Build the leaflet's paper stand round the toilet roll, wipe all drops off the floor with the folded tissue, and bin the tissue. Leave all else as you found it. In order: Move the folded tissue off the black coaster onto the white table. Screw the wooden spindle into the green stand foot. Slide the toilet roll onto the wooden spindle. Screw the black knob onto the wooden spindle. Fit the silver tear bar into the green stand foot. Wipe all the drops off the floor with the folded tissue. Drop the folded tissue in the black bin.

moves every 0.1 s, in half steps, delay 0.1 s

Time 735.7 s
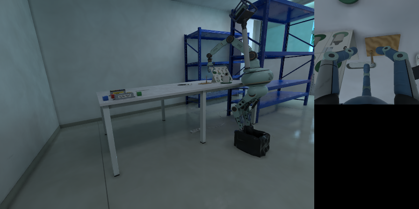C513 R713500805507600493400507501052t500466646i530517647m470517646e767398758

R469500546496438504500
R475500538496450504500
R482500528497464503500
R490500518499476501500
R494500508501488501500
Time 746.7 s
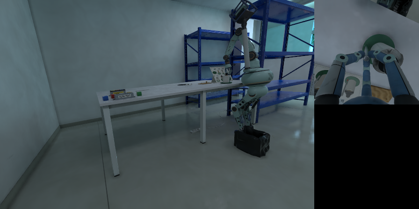C513 R770515762514598485405509470008t500487646i511506646m491505646e791377742

Rt501519489m517487488
hold
Rt501518490i481485486m515488490
R500502500t501517491i482486488m513489491
R500506500t501517491
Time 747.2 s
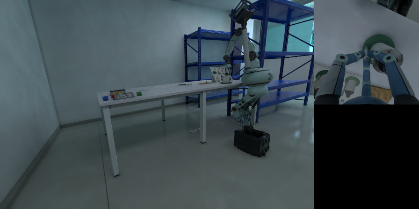C513 R770515762514598485405509470009t500487646i511506646m490505646e791377742

R500508500t501518490i481485486m515489490
R500510500t501520488i479484484m517487488
R500514500t501522487i476483482m519486486
R500516500t501523486i476482481m520486485
R500512500t501522486m518487487
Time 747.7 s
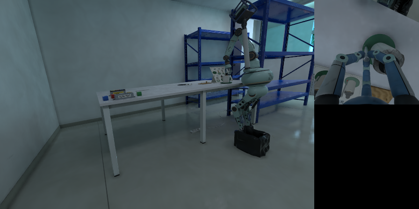C513 R770516762514598486405509470006t500487646i511504646m493504644e789378743

R501512499t501522487m517488489
R501516499t501522487m516488489
R500500500t500520488i474487481m522488484
hold
hold
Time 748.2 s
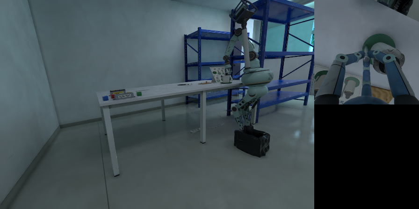C513 R770516762514598485405509470005t500487646i510504646m493504644e789378743

hold
hold
hold
R501500499
R503498497
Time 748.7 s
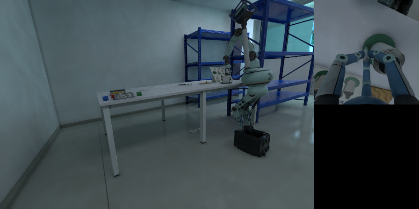C513 R770516762514598486405509470005t500487646i510504646m493504644e789378743

R501496499
R501494499
R501492499
R500500500500500500500
R501500499
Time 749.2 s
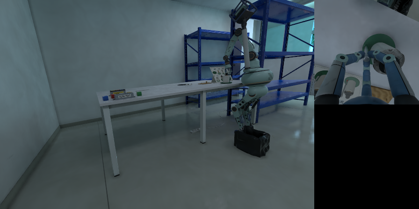C513 R770516762514598486405509470005t500487646i510505646m493504644e790378743

hold
hold
hold
hold
Rt500518490i477486483m519488486
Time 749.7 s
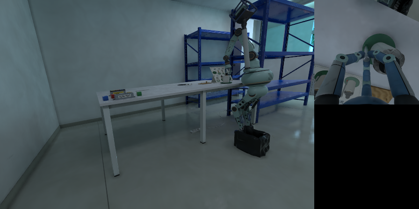C513 R770516762513598486405509470005t500487646i510505646m493504644e790378743

Rt500508496i489493494m509494495
Rt500499500i500501500m500501500
Rt500498500i502501500m498501500
Rt500496500i503502500m497502500
Rt500489500i511506500m489506501
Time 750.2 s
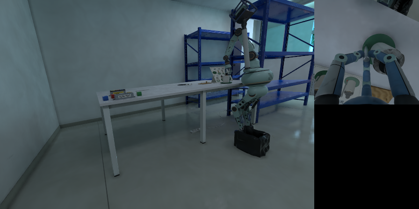C513 R770516762514598486405509470012t500484646i513506647m490506644e790378743

Ri511507500m487508502
Rt500494500i507505500
Rm495503501
hold
hold
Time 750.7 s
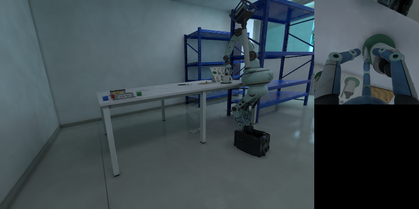C513 R770516762514598486405509470034t500475646i522512647m478513646e790378743

hold
hold
R500498500
hold
R500484500
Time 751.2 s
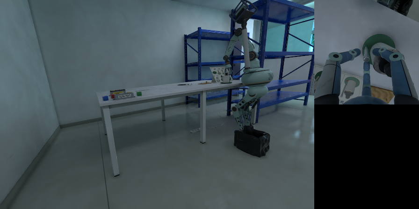C513 R770516762514598486405509470034t500475646i522512647m478513646e790377742

R496464501
R474452511503498503500
R444452525507494507500
R418474539510490510500
R398500547512488513500
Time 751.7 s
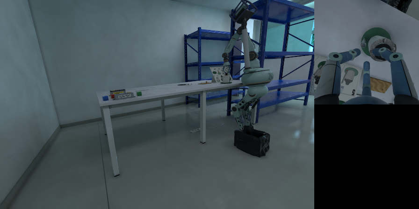C513 R759506767510599491406506467034t500475646i522512647m478513646e792375737

R388516551512488516500
R387518552514488517500
R387518552514488517500
R388520551514488517500
R386520551515488516500
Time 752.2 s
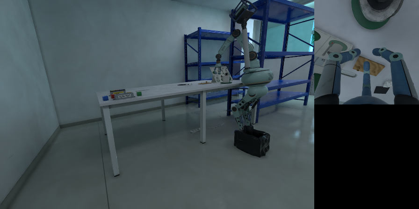C513 R728510781496600502410498457034t500475646i522512647m478513646e778383745

R384520547517488517500
R382520538515488519500
R378518528512490519500
R376518518509492519500
R378518511508494520500
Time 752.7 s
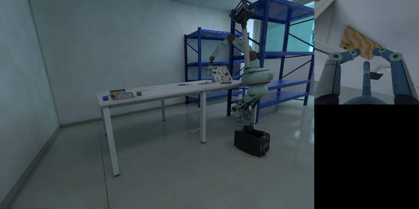C513 R695515790481597512415490448034t500475646i522512647m478513646e763395750

R377518507508494520500
R375518505509494519500
R374520504509494519500
R375520505508494520500
R381518506508494520500
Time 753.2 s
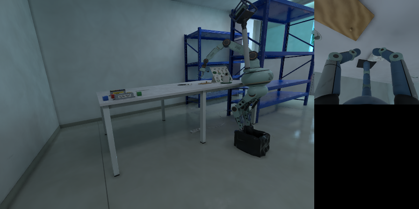C513 R661519791465592517421481442034t500475646i522512647m478513646e748411750

R388516504508494517500
R404516503507496516500
R421514504505496514500
R442510503504496510500
R459508503504498507500
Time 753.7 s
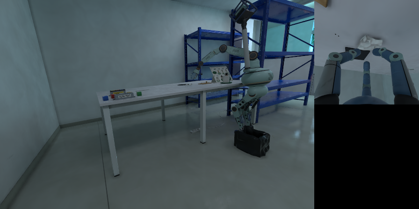C513 R637522791454586520426475438034t500475646i522512647m478513646e737427749

R477504502
R490502501
hold
hold
hold
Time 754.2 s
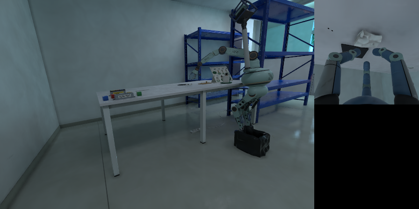C513 R634523791452585521427474437034t500475646i522512647m478513646e736430749

R486516502t500491500i508505500m492504500
R472532505500498503500t500487500i511507500m489506500
R464546506
R464550506i505503500
R470554506
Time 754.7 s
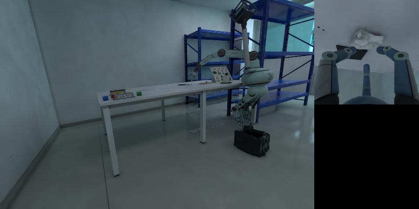C513 R627532792451585520427473437059t500462646i532519647m468518646e732444749

R480552505501498501500
R490542504
R494530503
R497514500
hold
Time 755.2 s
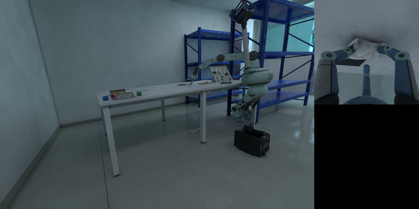C513 R624541793451585520428473436060t500462646i532519647m467519646e730457749

R500500500
hold
hold
R500504500
R500506500
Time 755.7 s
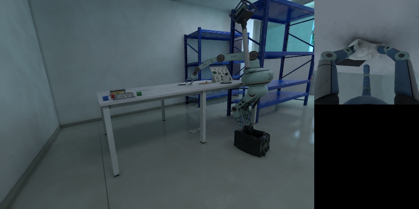C513 R624541793450584520428473436060t500462646i532519647m467519646e730458749

R500506500
R500506500
R500506500
Ri501500500
R499506499
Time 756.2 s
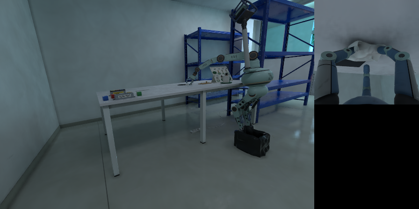C513 R624542793450584520428473436059t500463646i532519646m467519646e730458749

Rt500499501
Ri502500500
hold
Rt500504500i497497500m504498500
Rt500505500
